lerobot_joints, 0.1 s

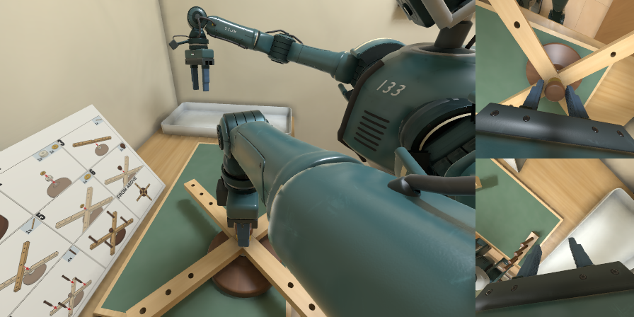R joints 97 37 -74 56 -85 106 -30, 581 -288 230, 0 21 -98, 78 -61 -13, 54. L joints 122 53 -122 127 -78 75 73, 354 205 115, 0 0 -100, -10 99 0, 43. Torso joints 376. Base. Camera 314 478 474, 15 -81 -57, -99 -16 -2
{"right_j1.pos": 96.6, "right_j2.pos": 37.2, "right_j3.pos": -74.1, "right_j4.pos": 55.9, "right_j5.pos": -85.2, "right_j6.pos": 105.5, "right_j7.pos": -29.9, "right_grip.pos": 49, "left_j1.pos": 121.8, "left_j2.pos": 53.2, "left_j3.pos": -121.7, "left_j4.pos": 127.5, "left_j5.pos": -78.1, "left_j6.pos": 74.6, "left_j7.pos": 73.2, "left_grip.pos": 39, "t1.pos": 376.1, "forward.pos": 0.0, "left.pos": 0.0, "turn_left.pos": 0.0}

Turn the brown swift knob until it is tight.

{"right_j1.pos": 96.6, "right_j2.pos": 37.1, "right_j3.pos": -74.1, "right_j4.pos": 55.8, "right_j5.pos": -85.2, "right_j6.pos": 105.6, "right_j7.pos": -30.0, "right_grip.pos": 49, "left_j1.pos": 123.8, "left_j2.pos": 52.4, "left_j3.pos": -123.9, "left_j4.pos": 127.4, "left_j5.pos": -77.3, "left_j6.pos": 73.3, "left_j7.pos": 100.3, "left_grip.pos": 39, "t1.pos": 375.6, "forward.pos": 0.0, "left.pos": 0.0, "turn_left.pos": 0.0}
